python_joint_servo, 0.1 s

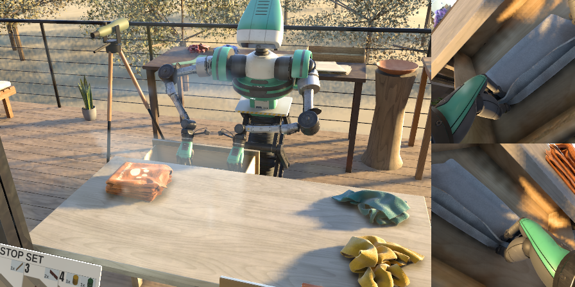R joints 29 82 -66 121 25 -41 66, 362 -308 680, -15 -1 -99, 99 4 -15, 4, tips 16 35 125, 21 52 126, 3 55 125, -13 48 122, -28 49 109. L joints 58 16 -96 102 19 -82 89, 359 -73 681, -15 1 -99, -98 9 15, 3, tips 15 -34 125, 22 -52 126, 4 -53 125, -13 -49 123, -28 -49 109. Torso joints 221. Base. Camera 2069 417 1733, -85 -29 -45, -30 95 -4
right.servo_j([0.513, 1.430, -1.156, 2.113, 0.428, -0.711, 1.145])
right.gripper.move(0.004)
right.move_thumb(0.016, 0.035, 0.125)
right.move_index(0.021, 0.052, 0.126)
right.move_middle(0.003, 0.055, 0.125)
right.move_ring(-0.013, 0.048, 0.122)
right.move_little(-0.028, 0.049, 0.109)
left.servo_j([1.017, 0.278, -1.676, 1.785, 0.340, -1.430, 1.562])
left.gripper.move(0.003)
left.move_thumb(0.015, -0.034, 0.125)
left.move_index(0.022, -0.052, 0.126)
left.move_middle(0.004, -0.053, 0.125)
left.move_ring(-0.013, -0.049, 0.123)
left.move_little(-0.028, -0.049, 0.109)
torso.move(0.221)
base.move(0.000, 0.000, 0.000)

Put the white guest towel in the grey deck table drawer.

right.servo_j([0.510, 1.428, -1.158, 2.110, 0.424, -0.709, 1.147])
right.gripper.move(0.001)
right.move_thumb(0.021, 0.077, 0.102)
right.move_index(0.018, 0.026, 0.113)
right.move_middle(0.005, 0.044, 0.120)
right.move_ring(-0.012, 0.047, 0.121)
left.servo_j([1.014, 0.281, -1.675, 1.787, 0.343, -1.429, 1.560])
left.gripper.move(0.000)
left.move_thumb(0.021, -0.078, 0.103)
left.move_index(0.019, -0.027, 0.113)
left.move_middle(0.004, -0.042, 0.119)
left.move_ring(-0.012, -0.047, 0.122)
